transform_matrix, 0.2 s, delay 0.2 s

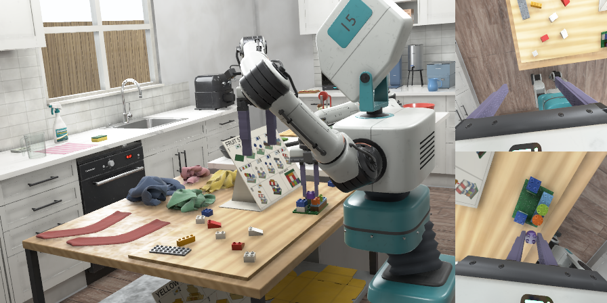R 397 -288 97, 0 1 -100, -94 -33 0, 30. L 326 181 371, 0 0 -100, 0 -100 0, 128. Base. Camera -375 1425 657, 53 -82 -20, -85 -53 -8
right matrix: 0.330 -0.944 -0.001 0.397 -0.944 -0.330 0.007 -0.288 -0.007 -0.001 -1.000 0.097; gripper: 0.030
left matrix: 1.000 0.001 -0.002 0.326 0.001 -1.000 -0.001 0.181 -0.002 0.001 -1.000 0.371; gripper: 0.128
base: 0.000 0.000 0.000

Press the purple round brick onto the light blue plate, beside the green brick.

right matrix: 0.107 -0.994 0.000 0.402 -0.994 -0.107 -0.004 -0.383 0.004 0.001 -1.000 0.097; gripper: 0.019
left matrix: 1.000 0.001 -0.002 0.326 0.001 -1.000 0.000 0.181 -0.002 0.000 -1.000 0.371
